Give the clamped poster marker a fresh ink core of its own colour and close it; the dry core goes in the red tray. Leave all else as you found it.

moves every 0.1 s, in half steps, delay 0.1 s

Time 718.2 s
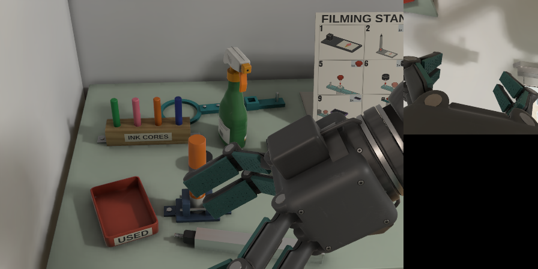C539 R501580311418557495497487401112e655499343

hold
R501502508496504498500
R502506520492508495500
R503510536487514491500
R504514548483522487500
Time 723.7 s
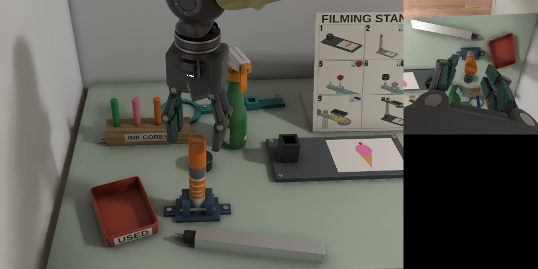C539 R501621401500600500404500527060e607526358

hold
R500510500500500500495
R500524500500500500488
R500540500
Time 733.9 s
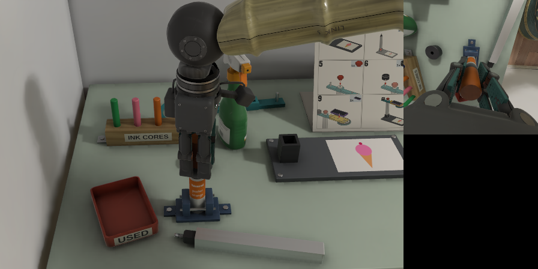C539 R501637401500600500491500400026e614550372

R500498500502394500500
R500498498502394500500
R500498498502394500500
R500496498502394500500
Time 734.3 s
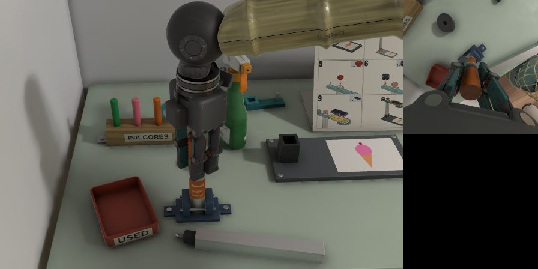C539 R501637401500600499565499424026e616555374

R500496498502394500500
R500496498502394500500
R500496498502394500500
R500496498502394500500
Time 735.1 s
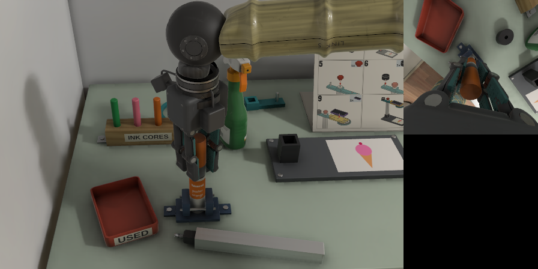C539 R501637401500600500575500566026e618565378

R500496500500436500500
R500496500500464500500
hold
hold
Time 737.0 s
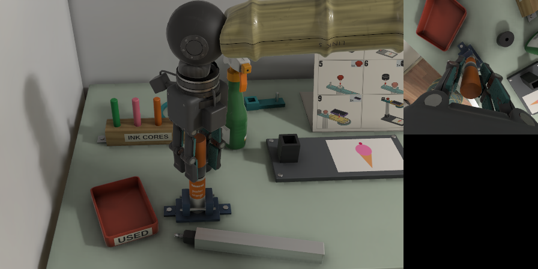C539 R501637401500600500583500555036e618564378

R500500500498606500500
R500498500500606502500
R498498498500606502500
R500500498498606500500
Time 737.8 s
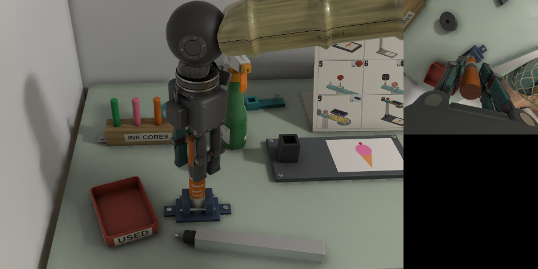C539 R501637401500600500546500411036e615554374

R500500500500606502500
R500500500498606500500
R498500498498606500500e487466483
R500500500500606500500
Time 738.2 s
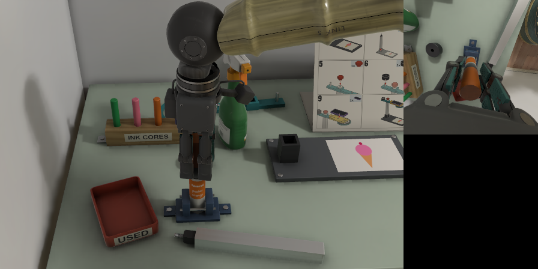C539 R501637401500600500478500402036e614550372

R500498500500606500500
R500500500500606500500
R500500500500606502500
R500498498500606502500
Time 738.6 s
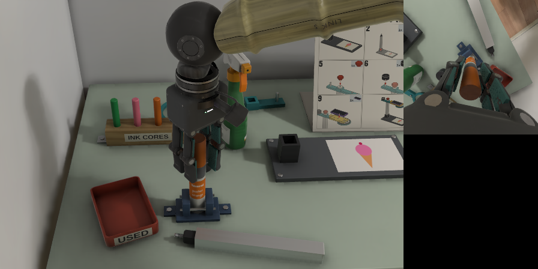C539 R501637401500600500410500456036e610541367

R500498500500606500500
R500500500498606500500
R500500500498606500500e476464472
R502500500500604500500
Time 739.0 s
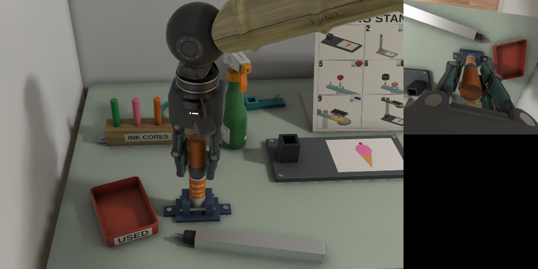C539 R501637401500600500403500524036e607536364

R500498498500604500500
R500500498500602500500
R500500502500586500500
R500500500500560500486
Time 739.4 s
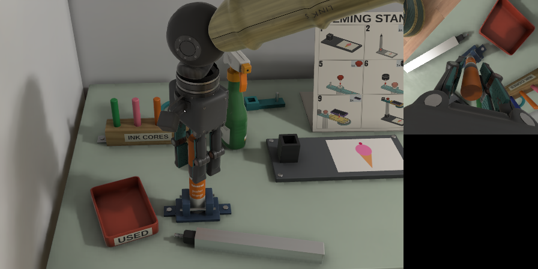C539 R501637401500600500455500589036e600527356

R500498500500512500500
R500498500500464500500
R500500500500424500500
R500500500500402500500
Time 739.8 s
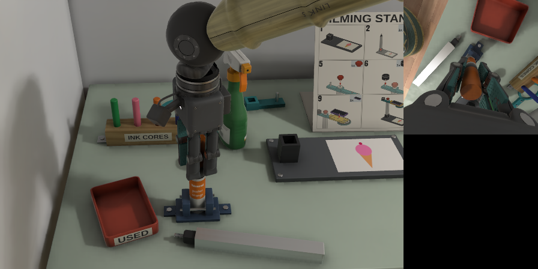C539 R501637401500600500452500588026e602529358

R500500500502396500500e526530528
R500500500502394500500
R500500498500394500500
R500498500500394500500
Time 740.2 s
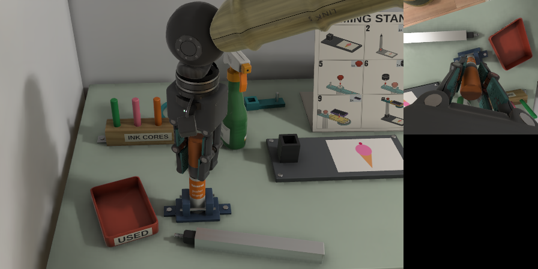C539 R501637401500600500408500538026e606534363

R500498498500394500500
R500498500500394500500
R500498498500394500500e513528517
R500498498500394500500
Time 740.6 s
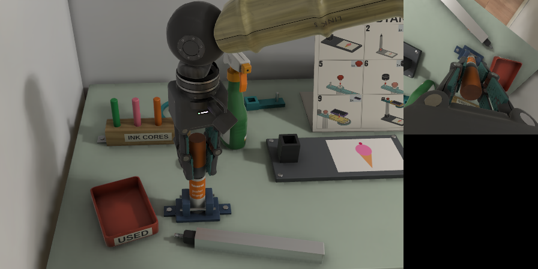C539 R501637401500600500412500452026e611543369

R500498498502394500500
R500498500502394500500
R500498500502394498500
R500498500502394498500
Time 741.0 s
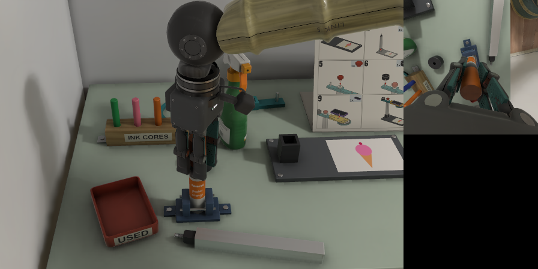C539 R501637401500600500472500404026e614550372

R500496500502394500500
R500496500502394500500
R500496500502394500500
R500496500502394500500
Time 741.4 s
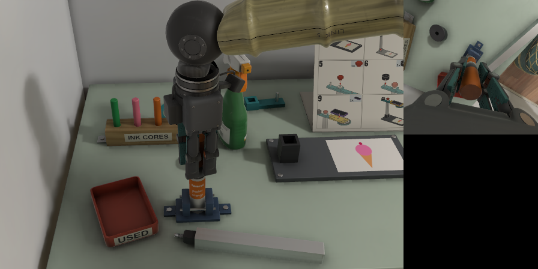C539 R501637401500600500549499413026e616556375

R500496500502394500500
R500496500502394500500
R500496500502394500500
R500496500502394500500
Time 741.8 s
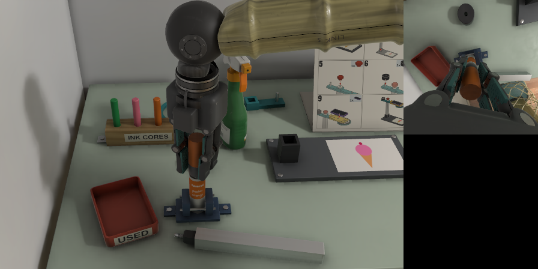C539 R501637401500600500593500464026e617560376

R500496500502394500500
R500496500502394500500
R500494500502394500500
R500494500502396500500
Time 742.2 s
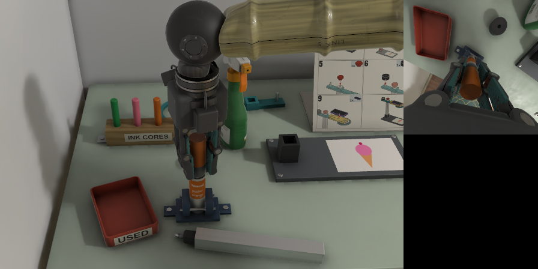C539 R501637401500600500591500541026e618564378

R500494500502414500500
R500494500502436500500
R500494500502464500500
hold
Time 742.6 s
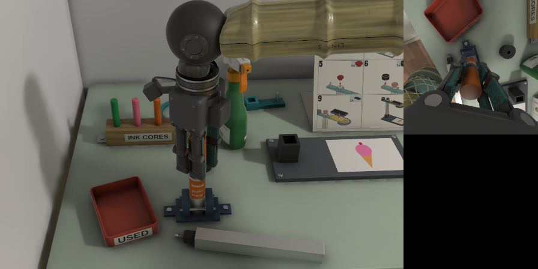C539 R501637401500600500549500587026e618567378

hold
R500498498500500500500
hold
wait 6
R500498500500504500510
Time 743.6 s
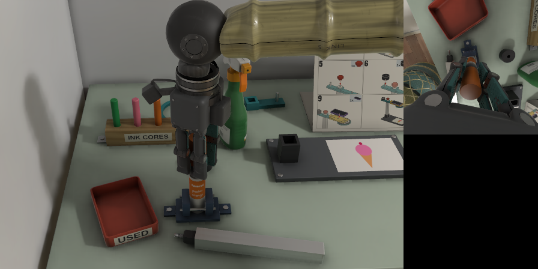C539 R501637401500600499543500590026e618568378

R500496500502524500500
R500496500502550500500
R500498498500576500500
R500500498498596502500
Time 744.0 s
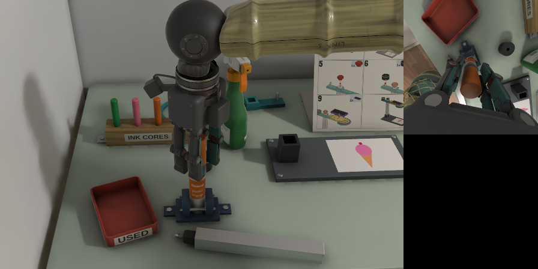C539 R501636401500600500572500570036e618566378

R500498500500604502500
R500498500500606500500
R500500498498606500500
R500502500498606500500
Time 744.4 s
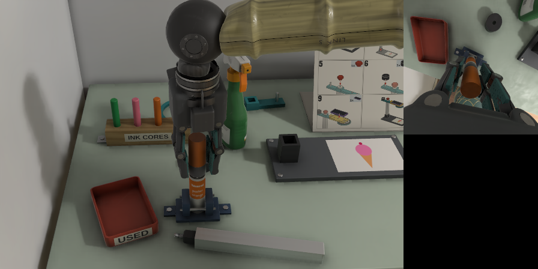C539 R501636401500600500600500509036e618562377

R500500500500606500500
R498498498500604500500
R500498498500606502500
R502500500500606502500
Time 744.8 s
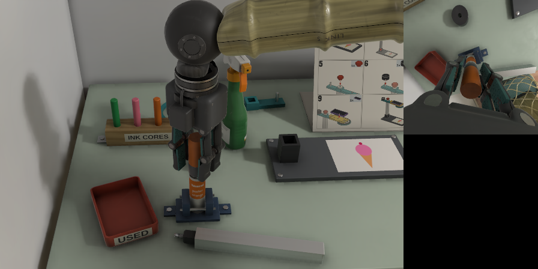C539 R501636401501600500576500436036e616558376

R500500500498606502500
R500500500498606500500
R500498500500606500500
R500500500500606500500
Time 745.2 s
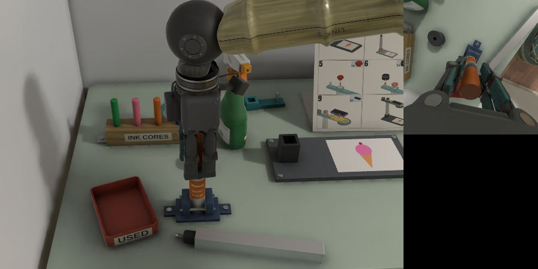C539 R501636401500600500497500400036e615552373

R500500500500604500500
R498500500500606502500
R500500498498606502500e489466483
R500498500498606500500
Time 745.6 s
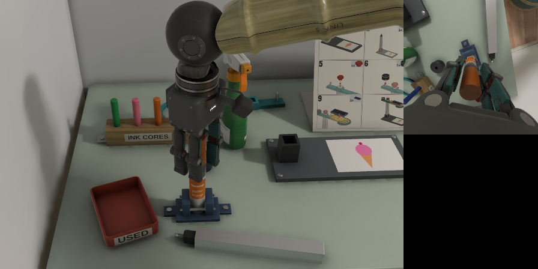C539 R501637401500600500434500425036e613547371

R500498500500606500500
R500500500500606500500
R502500500500606500500
R500498500500606500500
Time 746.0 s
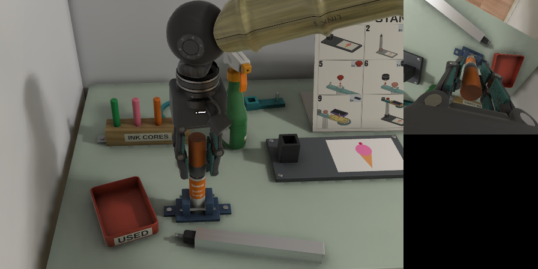C539 R501637401500600500400500494036e610540367

R498500498500606500500
R500500498500604502500
R500500500500606502500e473462470
R500498500498602500500
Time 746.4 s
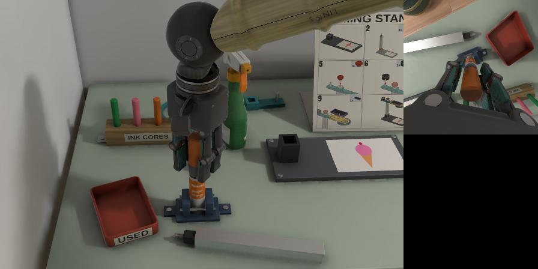C539 R501637401499600500433499574036e604531360

R500498498498586500500
R500500500500560500485
R500500500500510500500
R500498500500462500500
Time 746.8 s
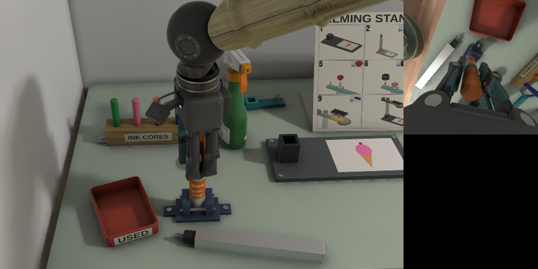C539 R501637401500600500470500595026e600527356

R500498500502426500500
R500498500502404500500
R500498500500394500500
R500498500500394500500
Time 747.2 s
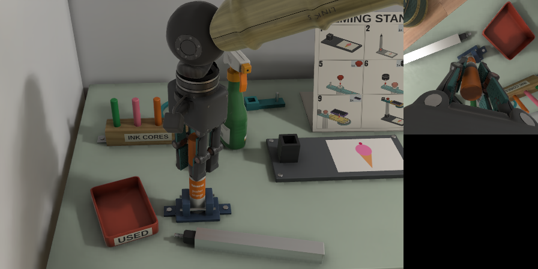C539 R501637401500600500423500564026e604532361

R500498498500394500500e520530522
R500498498500394500500
R500498498502394500500
R500498498502394500500
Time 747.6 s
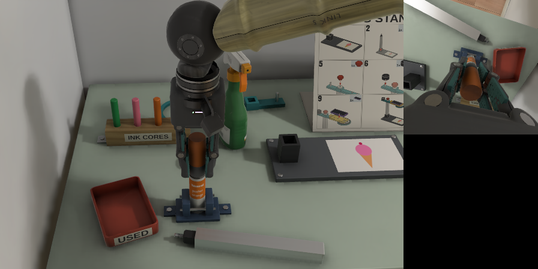C539 R501637401500600500401500490026e609539366

R500496498500394500500
R500496498500394500500
R500496498500394500500
R500496498500394498500
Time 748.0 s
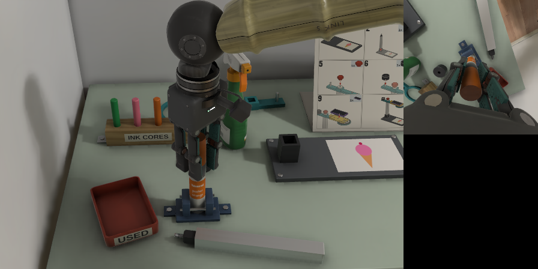C539 R501637401500600500438500422026e613546370

R500496498502394500500
R500496498502394500500
R500498500502394498500
R500502500500394498500
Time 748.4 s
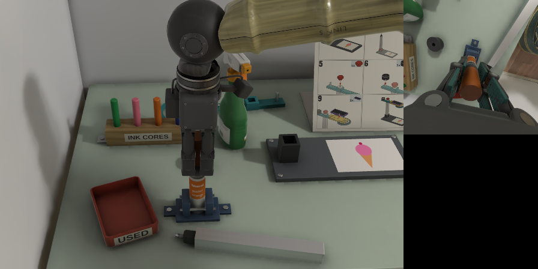C539 R501636401500600500512500401026e615552374

R500502500500394500500
R500498500500394500500
R500498498502394500500
R500500500502396498500
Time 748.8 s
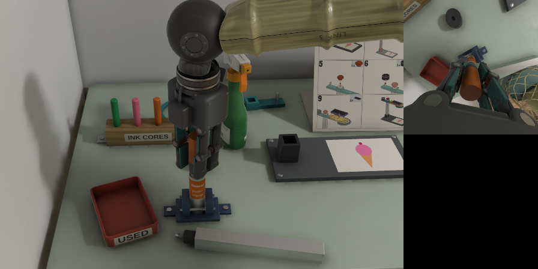C539 R501636401500600500585500447026e617559376

R500500500502396498500
R500500498500394500500
R500498498500394500500
R500498500502394500500
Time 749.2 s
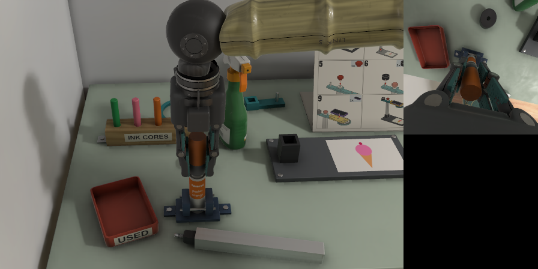C539 R501636401500600500597500523026e618564377

R498500500502394498500
R500500500502398498500
R500498500500414500500
R500498500500436500500
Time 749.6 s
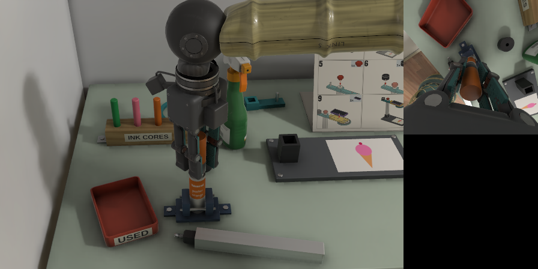C539 R501636401500600500563500578026e618566378

R500500500500464500500
hold
R500498498500498500500
hold
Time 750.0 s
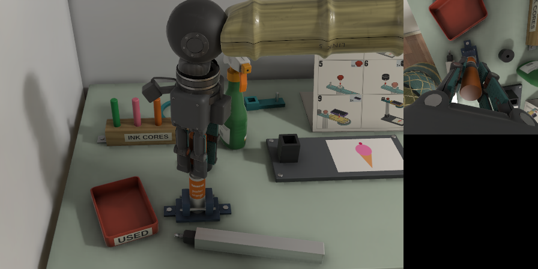C539 R501636401500600500543500590026e619568379

R500498500
R500486500
R500470500
R504456500500502500500
R514452499500506500500
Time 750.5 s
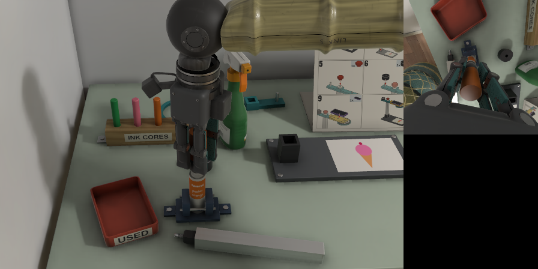C539 R501633401500600500543500590026e619566378

R546466502500516500500
R579488504500528500500
R597506506498536500500
R595514506498536500500
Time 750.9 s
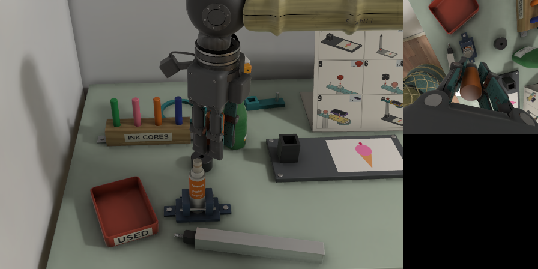C539 R513626402500600501557500582026e634561379

R583536503498536498500
R566558503498534498500
R542578503500526498500
R524584502500520500500
